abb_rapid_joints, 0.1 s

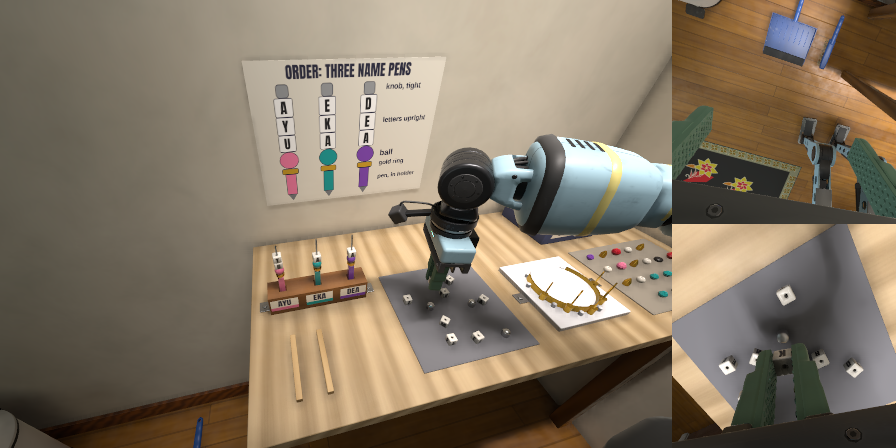R joints 134 59 -103 109 95 -86 -20, 493 -308 86, 0 0 -100, 93 -36 0, 14. L joints -1 125 42 98 119 -89 30, 489 381 246, 0 0 -100, 0 -100 0, 110. Torso joints 329. Base. Head -18 36. Camera 222 -27 465, 77 -25 -59, -31 -95 0
T_ROB_R: MoveAbsJ [134.3,58.8,-102.9,109.1,95.1,-85.6,-19.6], vmax, fine, tool0;
T_ROB_R: g_MoveTo 14.3;
T_ROB_L: MoveAbsJ [-1.0,125.1,42.4,98.3,118.9,-89.2,30.2], vmax, fine, tool0;
T_ROB_L: g_MoveTo 110.0;
Set_torso [329.4];
Set_base [0.0,0.0,0.0];
Set_head [-18.0,36.1];

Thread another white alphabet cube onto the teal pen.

T_ROB_R: MoveAbsJ [135.5,54.3,-101.2,106.5,97.4,-87.4,-8.2], vmax, fine, tool0;
T_ROB_R: g_MoveTo 0.3;
